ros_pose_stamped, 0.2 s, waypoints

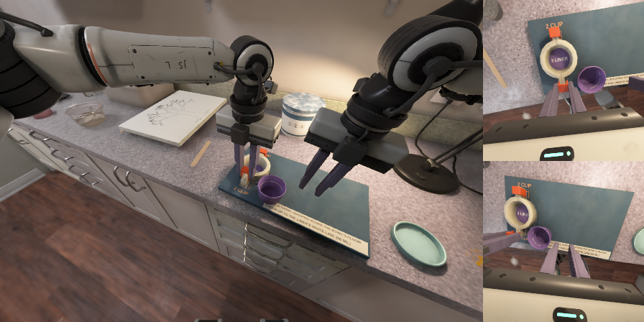R 369 -160 116, 7 12 -99, -46 -88 -14, 26. L 443 -14 86, 0 0 -100, -47 -88 0, 24. Base. Head 0 45. Camera 151 0 414, 71 0 -71, 0 -100 0
right_pose: {position: {x: 0.3693, y: -0.1595, z: 0.1159}, orientation: {x: -0.968, y: 0.240, z: -0.017, w: 0.067}}
right_gripper: {position: 0.0259}
left_pose: {position: {x: 0.4430, y: -0.0137, z: 0.0864}, orientation: {x: 0.970, y: -0.242, z: 0.000, w: 0.000}}
left_gripper: {position: 0.0239}
base: {forward: 0.0000, left: 0.0000, turn_left: 0.000}
head: {pan: -0.002, tilt: 0.785}

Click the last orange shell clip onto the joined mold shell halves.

right_pose: {position: {x: 0.3695, y: -0.1596, z: 0.1156}, orientation: {x: -0.968, y: 0.240, z: -0.017, w: 0.067}}
left_pose: {position: {x: 0.4440, y: -0.0127, z: 0.0854}, orientation: {x: 0.970, y: -0.242, z: 0.000, w: 0.000}}
left_gripper: {position: 0.0002}
